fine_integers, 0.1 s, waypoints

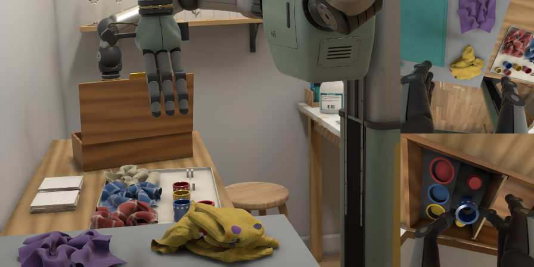R 513 -520 102, 1 0 -100, -87 -50 -1, 37, tips 0 -29 145, 23 77 145, 0 26 147, -23 84 143. L 495 380 331, -1 0 -100, 0 -100 0, 126, tips 0 76 145, 23 -74 147, 0 -74 147, -23 -74 147. Base. Camera 666 1471 511, -21 -95 -22, -97 22 -5
51296,-52048,10213,-27176,15729,-159,3730,0,-2870,14477,2303,7748,14502,0,2629,14655,-2303,8363,14332,49475,38006,33101,-31391,12,176,12610,0,7573,14487,2303,-7402,14656,0,-7403,14656,-2303,-7403,14656,0,0,0

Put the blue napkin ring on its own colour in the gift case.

51360,-52054,8763,-27182,15676,-151,2270,0,-1787,14197,2303,7715,14516,0,1035,14196,-2303,8823,13922,49479,37991,33135,-31407,-2,21,12610,0,7574,14486,2303,-7403,14656,0,-7403,14656,-2303,-7403,14656,-16,33,6
